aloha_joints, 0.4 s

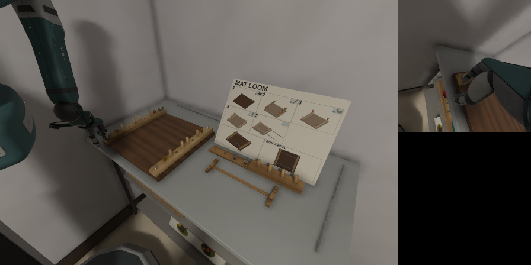R joints -48 63 132 -52 0, 302 290 62, 0 0 -100, 67 74 0, 26, tips 15 18 125, 14 73 125, 7 44 74. Torso joints 797. Base. Camera 194 -486 526, 55 61 -57, 73 -69 -4
[-0.835, 1.097, 2.308, -0.913, 0.003, 0.27, 0.015, 0.018, 0.125, 0.014, 0.073, 0.125, 0.007, 0.044, 0.074, 0.797, 0.000, 0.000, 0.000]

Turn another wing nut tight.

[-0.858, 1.084, 2.250, -0.834, -0.003, 0.26, 0.015, 0.017, 0.125, 0.016, 0.074, 0.125, 0.007, 0.044, 0.074, 0.797, 0.000, 0.000, 0.000]
